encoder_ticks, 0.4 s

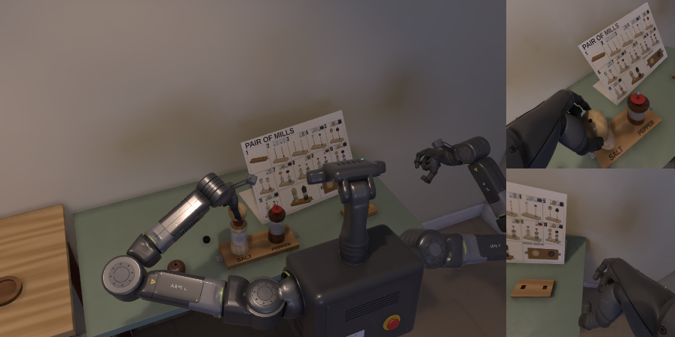R joints 146 110 -105 115 -89 81 -147, 370 -471 175, 12 38 -92, 95 -30 0, 29, tips 16 17 107, 16 77 107, 6 43 74, -10 40 66, -21 40 59. L joints 110 64 -75 128 87 -74 63, 420 157 198, -6 -27 -96, -98 20 0, 34, tips 15 -13 124, 15 -78 125, 6 -45 62, -10 -42 56, -22 -41 51. Torso joints 200. Base. Camera -531 452 1164, 73 -27 -63, -36 -93 -2
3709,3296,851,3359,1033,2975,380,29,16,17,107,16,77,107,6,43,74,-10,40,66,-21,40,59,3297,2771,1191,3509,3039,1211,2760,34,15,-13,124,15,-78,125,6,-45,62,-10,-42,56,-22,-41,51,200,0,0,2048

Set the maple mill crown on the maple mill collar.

3709,3296,851,3359,1033,2975,380,29,16,16,107,16,77,107,6,43,73,-10,40,66,-21,40,59,3281,2776,1184,3518,3020,1224,2763,19,16,-26,123,16,-66,124,6,-45,62,-10,-43,56,-21,-41,51,200,0,0,2048
